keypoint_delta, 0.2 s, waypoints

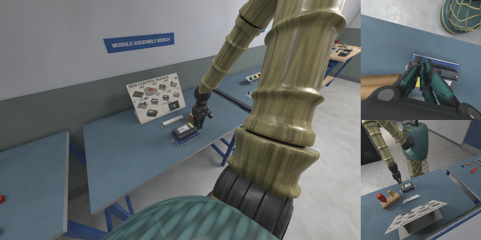R 113 551 561, 0 100 1, -87 0 -50, 8. Base. Head -43 42. Camera 1514, 0 67 74, 100 0 0

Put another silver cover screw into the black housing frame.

R499502501494499497507499504 B500500500 E501500
